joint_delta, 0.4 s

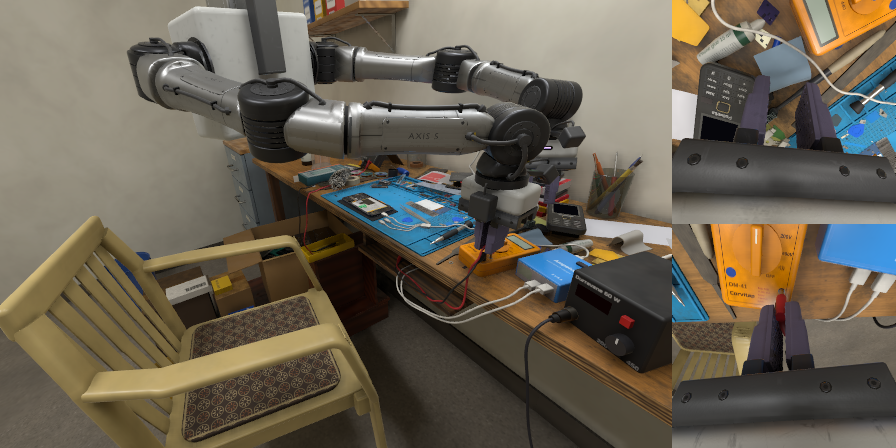R joints 75 1 -82 42 77 -85 142, 657 -11 68, -5 3 -100, 98 -18 -5, 7. L joints 81 28 -93 65 96 -62 -33, 675 156 93, 13 -31 -94, -92 -39 0, 26. Torso joints 278. Base. Camera 813 -480 331, -67 60 -43, 70 71 -10

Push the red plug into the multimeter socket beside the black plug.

R494497499494497506497493 L500501500501500500500500 B500500500
